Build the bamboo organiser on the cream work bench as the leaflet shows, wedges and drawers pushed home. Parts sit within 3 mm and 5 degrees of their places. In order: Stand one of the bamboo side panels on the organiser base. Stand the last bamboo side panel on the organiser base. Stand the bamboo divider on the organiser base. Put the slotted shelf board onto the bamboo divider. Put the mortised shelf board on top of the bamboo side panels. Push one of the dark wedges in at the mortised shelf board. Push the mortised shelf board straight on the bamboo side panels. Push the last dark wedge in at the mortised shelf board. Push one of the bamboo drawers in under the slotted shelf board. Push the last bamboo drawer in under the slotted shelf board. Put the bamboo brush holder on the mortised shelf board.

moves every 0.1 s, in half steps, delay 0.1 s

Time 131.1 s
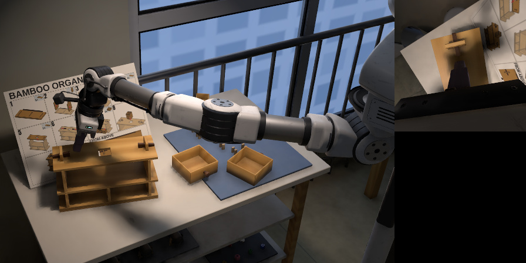C535 R422722547467594493476499597000e517666501

R511464502
R509474501
R505488502
hold
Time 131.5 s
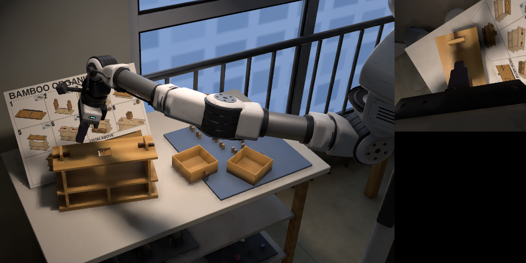C535 R424717547467594493476499597000e517662499

R500500500
hold
R502498499500500500540
R516490503499506498540
R534482504499512498540
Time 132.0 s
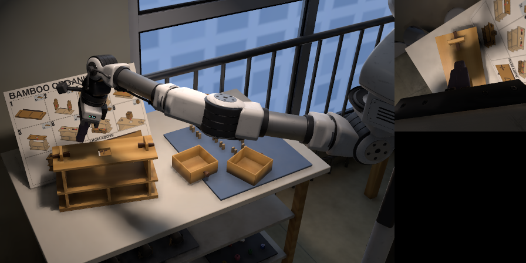C535 R424717547467594493476499597000e518662498

R558480506501520497540
R580486508501526497540
R596498511500530496530
R605508512500534496500
